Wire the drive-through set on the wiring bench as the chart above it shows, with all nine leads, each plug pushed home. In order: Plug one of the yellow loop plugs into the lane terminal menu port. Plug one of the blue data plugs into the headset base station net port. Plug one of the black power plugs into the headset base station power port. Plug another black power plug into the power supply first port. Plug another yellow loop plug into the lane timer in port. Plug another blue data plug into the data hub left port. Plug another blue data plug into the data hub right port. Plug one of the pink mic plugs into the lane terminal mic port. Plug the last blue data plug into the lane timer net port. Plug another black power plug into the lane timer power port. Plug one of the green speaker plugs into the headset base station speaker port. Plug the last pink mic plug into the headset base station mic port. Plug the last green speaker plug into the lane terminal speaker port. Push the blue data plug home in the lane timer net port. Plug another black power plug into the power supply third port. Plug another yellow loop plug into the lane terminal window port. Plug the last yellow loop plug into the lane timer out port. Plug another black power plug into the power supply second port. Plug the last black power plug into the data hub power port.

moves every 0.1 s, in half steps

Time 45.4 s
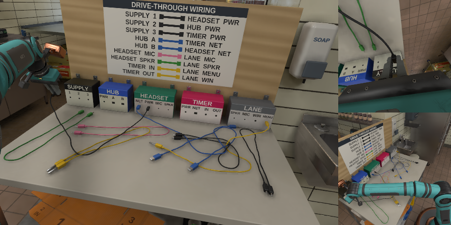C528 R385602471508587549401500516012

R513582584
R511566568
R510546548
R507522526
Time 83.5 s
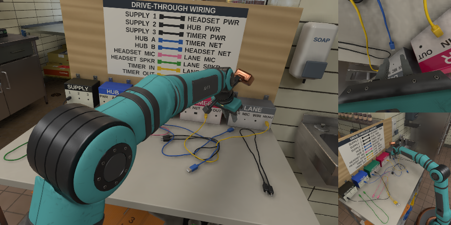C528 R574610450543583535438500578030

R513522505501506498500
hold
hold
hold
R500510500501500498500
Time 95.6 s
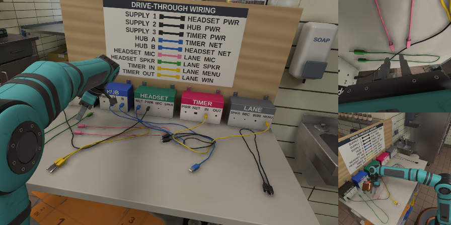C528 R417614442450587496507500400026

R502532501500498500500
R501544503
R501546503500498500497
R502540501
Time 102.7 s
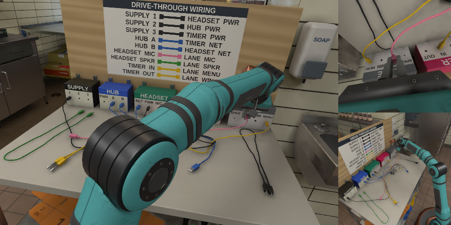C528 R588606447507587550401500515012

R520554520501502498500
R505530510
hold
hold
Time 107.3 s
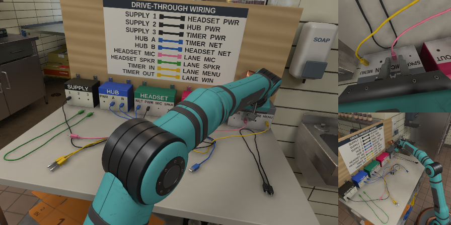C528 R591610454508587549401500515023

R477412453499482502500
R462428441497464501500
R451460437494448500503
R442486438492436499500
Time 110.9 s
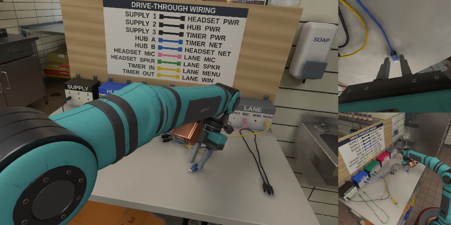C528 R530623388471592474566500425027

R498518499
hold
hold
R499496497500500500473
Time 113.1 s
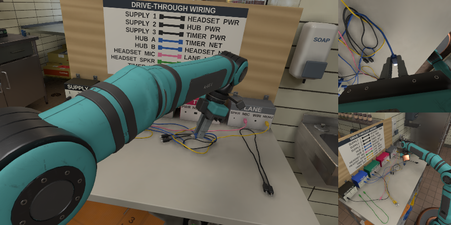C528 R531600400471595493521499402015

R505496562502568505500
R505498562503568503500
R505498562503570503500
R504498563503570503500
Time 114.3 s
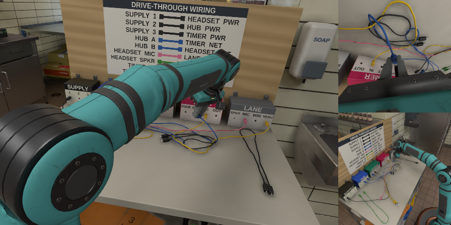C528 R534600435483593533411500455015

R504498563506568500500
R504506568506568500500
R507520571504568500500
R508544576503560497500
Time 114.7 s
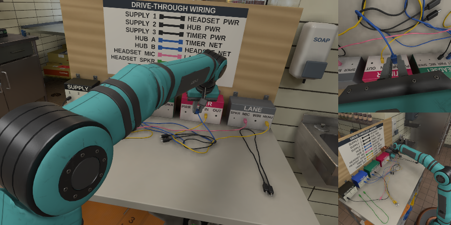C528 R536602448498592540400499497015

R508566576503548497500
R507568560503530499500
R505556543503516499500
R504530518
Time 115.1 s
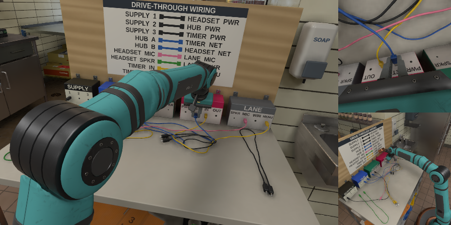C528 R537614459506591540401500515015

hold
R498500499500502500500
hold
hold
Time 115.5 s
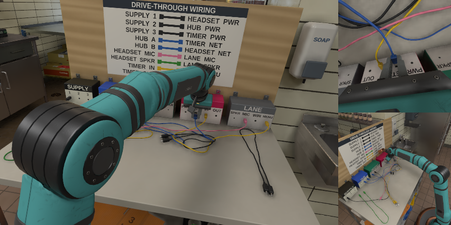C528 R537615459507591540401500516015

hold
R497496501
R497496507
R498496510
R498496510
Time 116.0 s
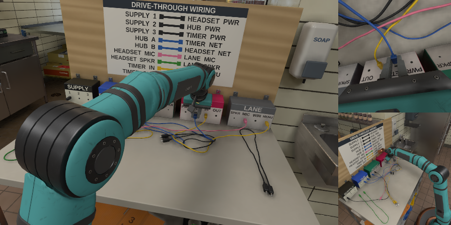C528 R537615460507591540401500516015

R498496510
R500496511
R500496511
R500496511
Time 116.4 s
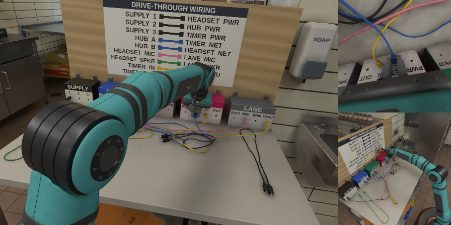C528 R537615462507592540401500516015

R500496513
R501496513
R501496515
R502496518
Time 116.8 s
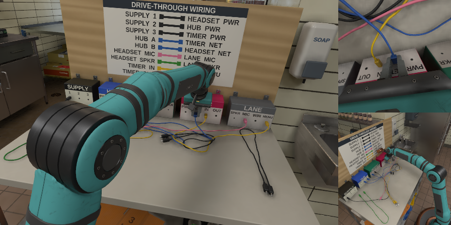C528 R538615464507591540401500516015

R500496517
R498496495
hold
R496496492
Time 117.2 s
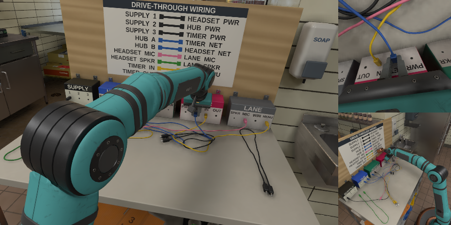C528 R538615465507589544401500516015

hold
R496498492
hold
R496496492
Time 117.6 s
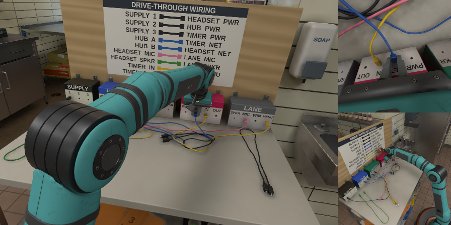C528 R538615465508590544401500516015

R496496488
hold
hold
hold
R497498501
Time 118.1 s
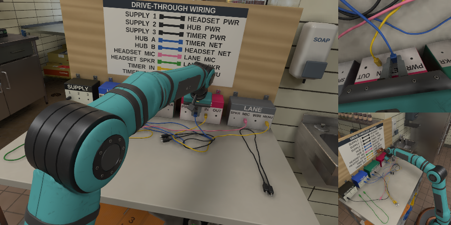C528 R538615465507591542401500516015

R499498508
R500498511
hold
R499498502500500500500
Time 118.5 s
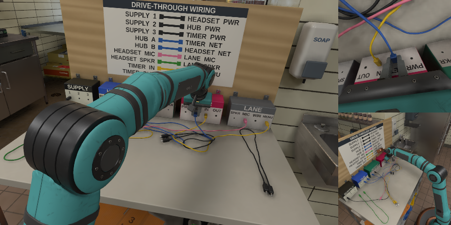C528 R538615465507590543401500516016

R499498502
hold
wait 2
R498498499
R497498497
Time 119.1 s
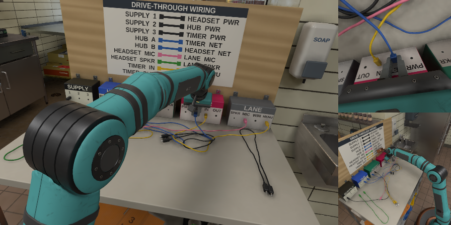C528 R538615465507589544401500516015

hold
hold
R497498497500500500511
R499498497
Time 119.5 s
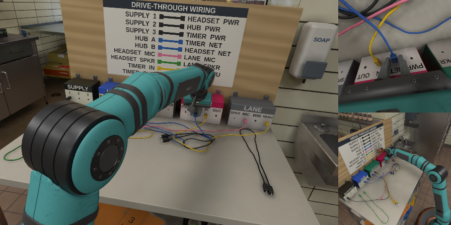C528 R538615465508589545401500516026

hold
hold
R499494497
R496478492
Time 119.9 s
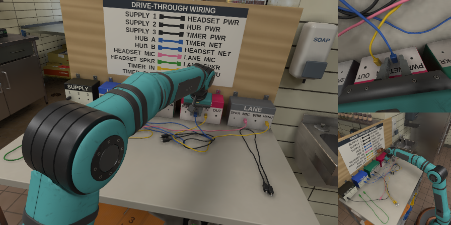C528 R538615465508589545401500516026

R496456483500498500500
R492426471500494500500
R488410463500486500500
R479424460501468498500
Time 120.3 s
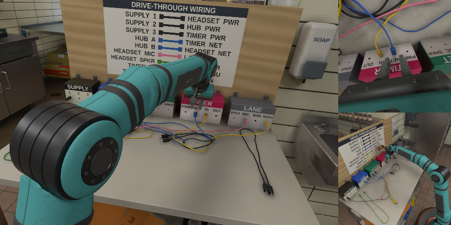C528 R536602460505589545401500510026

R472454462503450499500
R468482466502440501500
R467492468502436501500
R464496470502434501500
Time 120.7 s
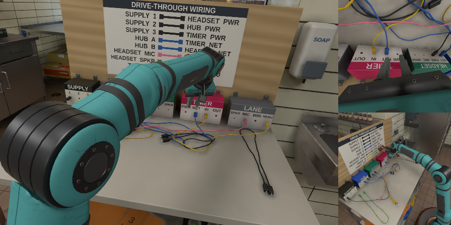C528 R531599454489589545404501473026

R466498470501434503500
R466498470501434503500
R466500472501436503500
R464498470501436503500
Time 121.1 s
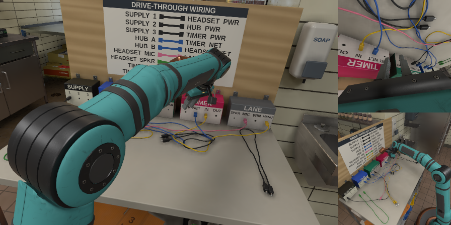C528 R525599449471588537422501437026

R464498470499436502500
R466498470499434502500
R466500470499434502500
R466500470499434502500
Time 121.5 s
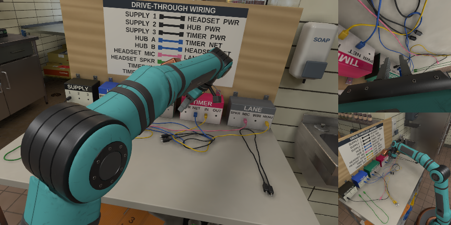C528 R519599444458588523454501411026

R466500470499434502500
R464500470499434502500
R464502470499436502500
R464510470497436503500
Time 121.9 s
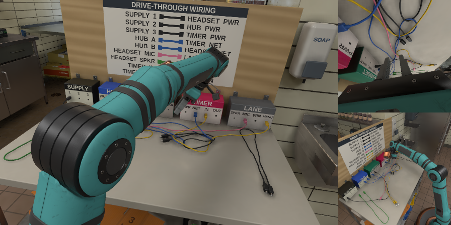C528 R513600439452587505494502400026

R463522467497436503500
R462542464497438501500
R460558466497444501500
R466560470497458501500
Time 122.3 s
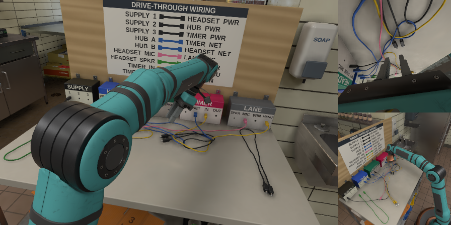C528 R506608433453587485531501405026

R478550479498472499500
R488528487
R494508493500496500500
hold
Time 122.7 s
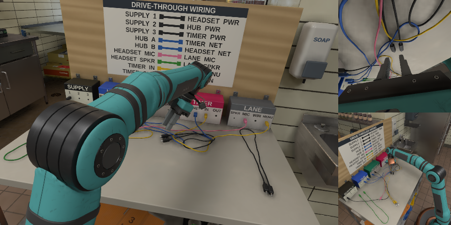C528 R504613431454587481539500408026

hold
R493506485500500500497
R485514471500498500492
R478524457
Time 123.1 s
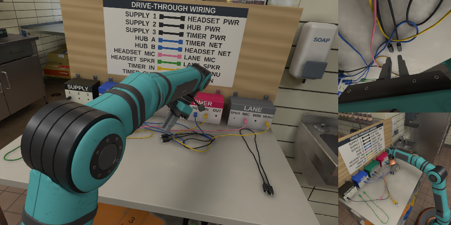C528 R503615428454587481540500408018

R477532453
R484540464
R493542480500498500500
R508532496
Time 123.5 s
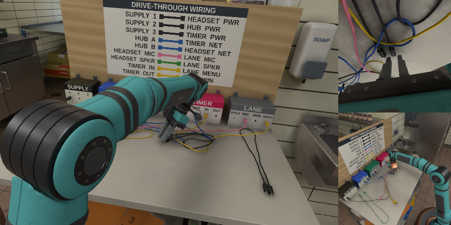C528 R501623423454587480540501409018

R518518504
R524504509
R522500508
R515498506
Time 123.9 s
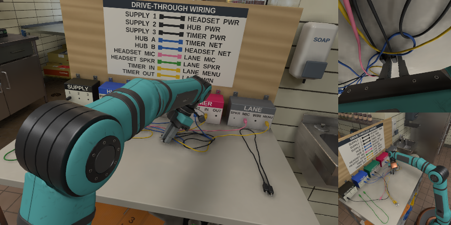C528 R505624425454586480541500409018

hold
R500498500501500498500
hold
hold
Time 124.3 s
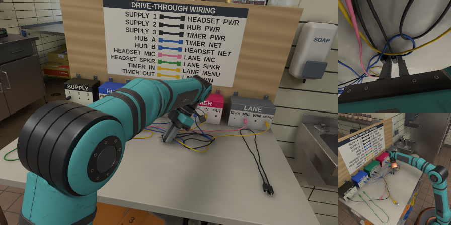C528 R505624425454587480540500409018

R500496500
R504496501500500500482
hold
hold
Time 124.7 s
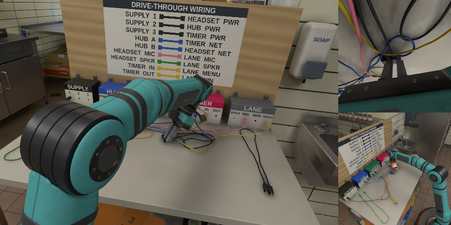C528 R506624425454587480540500409012

hold
hold
hold
R482486491500508500500
R462470481500516500500
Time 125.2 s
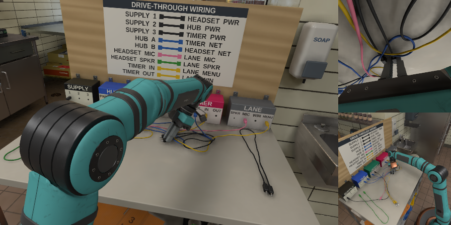C528 R505624425454587480539500408012

R438444470501530498500
R429422467501542498500
R443402476502556501500
R466392489502564501500
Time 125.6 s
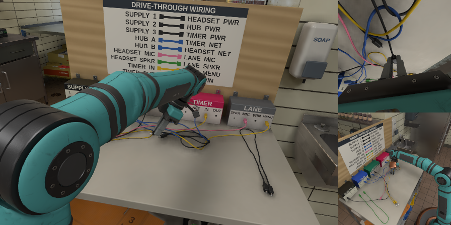C528 R494612420452587492516499401012

R489388502502570501500
R499392508502570501500
R510410514502570501500
R519432522502570501500
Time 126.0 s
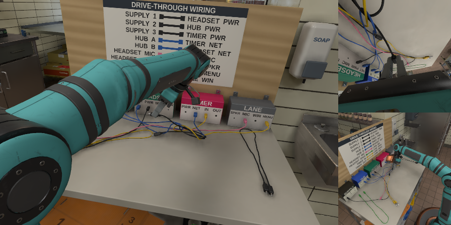C528 R494593422452587514472500404012

R532460534502572501500
R542484541502572501500
R552506549503572499500
R557520553501570498500
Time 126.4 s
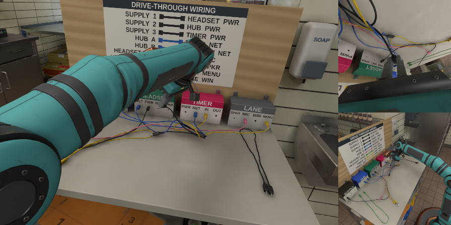C528 R501589429463587533433499426012

R560528557501570498500
R560530557501572498500
R560530557501572496500
R560530557501572496500
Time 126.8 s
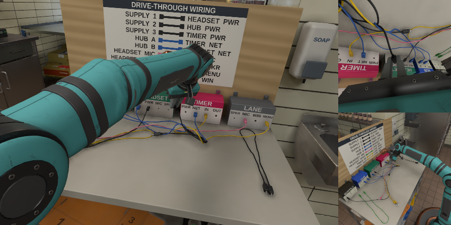C528 R512594440481587546407499463012

R560540563503570497500
R559552569503566499500
R547570573501554498500
R535580573501540498500
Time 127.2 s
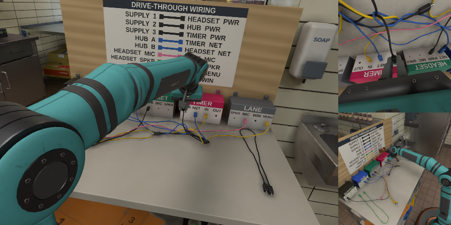C528 R523603452501587550400499504012

R520574561500524496500
R512556543501514498500
R504528523501506498500
hold
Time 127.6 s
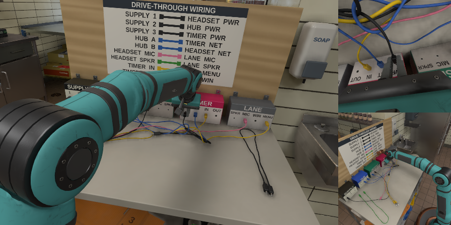C528 R526614461508587549401500516012

hold
hold
hold
R499498502
R499496508
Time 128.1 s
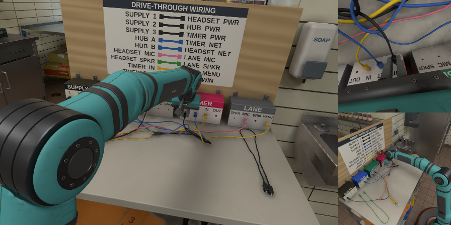C528 R526615462508587549401500516012

R498496510
R500496511
R501496509
R500498511
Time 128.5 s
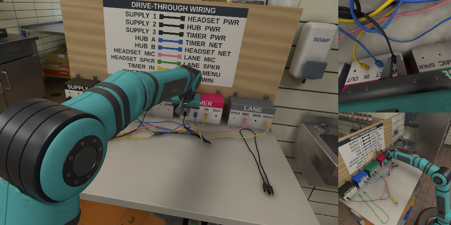C528 R526614464508587549401500516012

R500498511
R501496515
R501496515
R501496515
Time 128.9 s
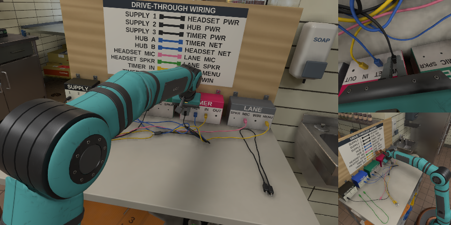C528 R526615466508587548401500516012

R500496513
R500496517
R502496522
R498498499503500499500
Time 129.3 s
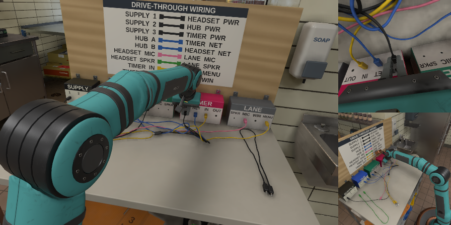C528 R526615466508588547401500516012

hold
hold
hold
hold
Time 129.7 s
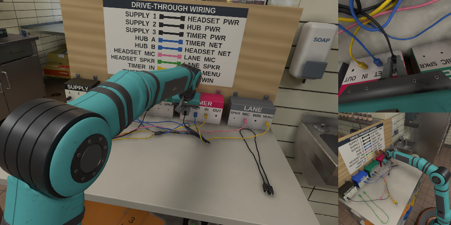C528 R526615466508587548401500516012

hold
R498496499504498500500
R497496497
hold
hold
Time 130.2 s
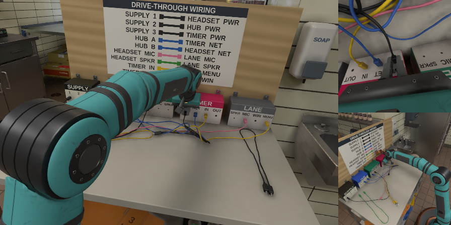C528 R526615466508586550401500516012

R497496497500500500511
hold
hold
hold
R500492496
